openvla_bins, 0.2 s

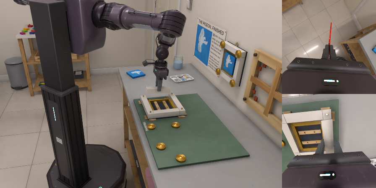R 98 -35 1395, -7 89 46, -20 -46 86, 29. L -414 -386 1827, 16 62 77, 92 20 -34, 3. Base. Camera 725, 1 -88 -47

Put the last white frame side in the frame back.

127 127 129 129 127 128 0 128 128 128 128 128 128 0 128 128 128
